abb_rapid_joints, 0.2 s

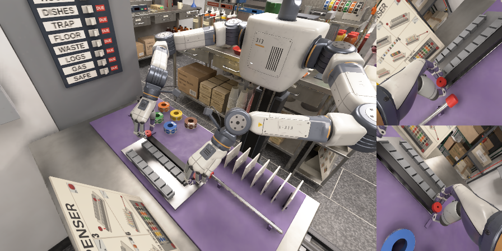R joints 77 42 -84 91 57 -57 40, 651 -172 59, 0 -1 -100, 96 27 -1, 32, tips 16 23 124, 24 70 125, 6 70 125, -10 41 62, -22 39 55. L joints 79 34 -88 90 52 -62 55, 650 109 60, -1 -1 -100, -98 18 0, 33, tips 15 -23 125, 24 -71 126, 6 -71 126, -10 -40 65, -22 -39 59. Torso joints 716. Base. Camera 930 323 568, -55 -53 -65, -71 70 4
T_ROB_R: MoveAbsJ [76.6,42.2,-84.4,90.7,57.2,-57.0,39.8], vmax, fine, tool0;
T_ROB_R: g_MoveTo 31.8;
T_ROB_R: Set_thumb [15.7,23.3,124.4];
T_ROB_R: Set_index [24.2,70.2,125.4];
T_ROB_R: Set_middle [6.3,70.0,125.0];
T_ROB_R: Set_ring [-9.9,40.7,61.9];
T_ROB_R: Set_little [-21.7,39.2,55.5];
T_ROB_L: MoveAbsJ [78.8,33.9,-87.7,90.1,51.7,-61.8,54.6], vmax, fine, tool0;
T_ROB_L: g_MoveTo 33.0;
T_ROB_L: Set_thumb [15.2,-22.9,124.6];
T_ROB_L: Set_index [23.7,-71.0,125.9];
T_ROB_L: Set_middle [5.8,-70.8,125.5];
T_ROB_L: Set_ring [-10.1,-40.4,65.3];
T_ROB_L: Set_little [-21.7,-39.3,58.6];
Set_torso [715.6];
Set_base [0.0,0.0,0.0];

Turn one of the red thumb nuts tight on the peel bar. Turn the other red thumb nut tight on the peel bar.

T_ROB_R: MoveAbsJ [77.4,43.3,-84.6,85.1,77.4,-49.1,6.4], vmax, fine, tool0;
T_ROB_R: g_MoveTo 32.0;
T_ROB_R: Set_thumb [15.6,23.5,124.4];
T_ROB_R: Set_index [24.2,70.3,125.4];
T_ROB_R: Set_middle [6.2,69.9,124.9];
T_ROB_R: Set_ring [-10.0,40.2,64.8];
T_ROB_R: Set_little [-21.4,39.1,56.7];
T_ROB_L: MoveAbsJ [78.4,28.2,-87.0,88.8,43.9,-78.4,79.0], vmax, fine, tool0;
T_ROB_L: g_MoveTo 33.7;
T_ROB_L: Set_thumb [15.3,-22.7,124.6];
T_ROB_L: Set_index [23.8,-71.5,125.9];
T_ROB_L: Set_middle [5.8,-70.6,125.7];
T_ROB_L: Set_ring [-10.1,-40.7,65.2];
T_ROB_L: Set_little [-21.5,-39.3,58.7];
Set_base [0.0,0.1,0.0];
